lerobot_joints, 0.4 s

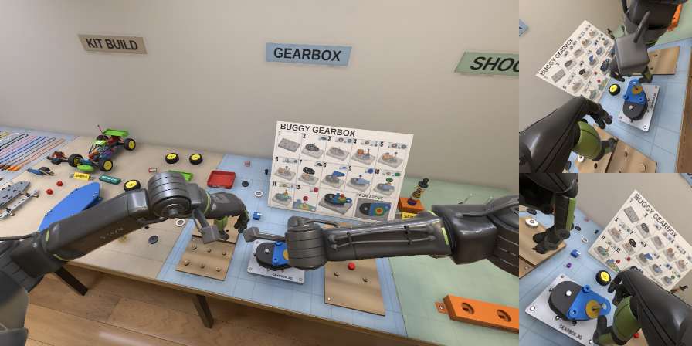R joints 84 17 -108 113 37 -82 106, 441 1 91, 4 0 -100, 100 0 4, 28, tips 16 17 107, 16 77 108, 6 44 74, -10 40 66, -21 39 59. L joints 41 53 -46 127 -126 71 -159, 421 155 143, 2 0 -100, -79 62 -1, 24, tips 15 -27 125, 24 -66 125, 6 -66 125, -10 -40 66, -22 -39 60. Torso joints 447. Base. Camera 106 19 625, 74 16 -65, 21 -98 0
{"right_j1.pos": 84.4, "right_j2.pos": 17.5, "right_j3.pos": -108.4, "right_j4.pos": 112.8, "right_j5.pos": 37.1, "right_j6.pos": -82.3, "right_j7.pos": 106.5, "right_grip.pos": 29, "right_thumb_x.pos": 15.7, "right_thumb_y.pos": 17.4, "right_thumb_z.pos": 106.6, "right_index_x.pos": 16.0, "right_index_y.pos": 76.6, "right_index_z.pos": 107.7, "right_middle_x.pos": 6.1, "right_middle_y.pos": 43.7, "right_middle_z.pos": 74.4, "right_ring_x.pos": -9.7, "right_ring_y.pos": 40.1, "right_ring_z.pos": 65.9, "right_little_x.pos": -21.4, "right_little_y.pos": 39.1, "right_little_z.pos": 59.2, "left_j1.pos": 41.0, "left_j2.pos": 53.2, "left_j3.pos": -46.2, "left_j4.pos": 126.6, "left_j5.pos": -125.7, "left_j6.pos": 71.3, "left_j7.pos": -158.6, "left_grip.pos": 25, "left_thumb_x.pos": 15.1, "left_thumb_y.pos": -27.3, "left_thumb_z.pos": 124.7, "left_index_x.pos": 23.5, "left_index_y.pos": -66.5, "left_index_z.pos": 125.1, "left_middle_x.pos": 6.1, "left_middle_y.pos": -66.2, "left_middle_z.pos": 124.9, "left_ring_x.pos": -9.9, "left_ring_y.pos": -40.1, "left_ring_z.pos": 66.4, "left_little_x.pos": -21.6, "left_little_y.pos": -38.8, "left_little_z.pos": 59.8, "t1.pos": 446.8, "forward.pos": 0.0, "left.pos": 0.0, "turn_left.pos": 0.0}

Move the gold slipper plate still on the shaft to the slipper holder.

{"right_j1.pos": 83.8, "right_j2.pos": 17.5, "right_j3.pos": -108.7, "right_j4.pos": 112.4, "right_j5.pos": 36.4, "right_j6.pos": -81.9, "right_j7.pos": 106.5, "right_grip.pos": 29, "right_thumb_x.pos": 15.5, "right_thumb_y.pos": 18.0, "right_thumb_z.pos": 106.7, "right_index_x.pos": 15.5, "right_index_y.pos": 77.0, "right_index_z.pos": 107.8, "right_middle_x.pos": 6.1, "right_middle_y.pos": 43.7, "right_middle_z.pos": 74.7, "right_ring_x.pos": -9.7, "right_ring_y.pos": 40.1, "right_ring_z.pos": 66.1, "right_little_x.pos": -21.2, "right_little_y.pos": 39.1, "right_little_z.pos": 59.4, "left_j1.pos": 41.0, "left_j2.pos": 53.2, "left_j3.pos": -46.2, "left_j4.pos": 126.6, "left_j5.pos": -125.6, "left_j6.pos": 71.2, "left_j7.pos": -158.6, "left_grip.pos": 25, "left_thumb_x.pos": 15.2, "left_thumb_y.pos": -27.3, "left_thumb_z.pos": 124.8, "left_index_x.pos": 23.5, "left_index_y.pos": -66.6, "left_index_z.pos": 125.1, "left_middle_x.pos": 6.1, "left_middle_y.pos": -66.3, "left_middle_z.pos": 124.9, "left_ring_x.pos": -10.0, "left_ring_y.pos": -40.1, "left_ring_z.pos": 66.5, "left_little_x.pos": -21.4, "left_little_y.pos": -38.9, "left_little_z.pos": 59.9, "t1.pos": 446.8, "forward.pos": 0.0, "left.pos": 0.0, "turn_left.pos": 0.0}
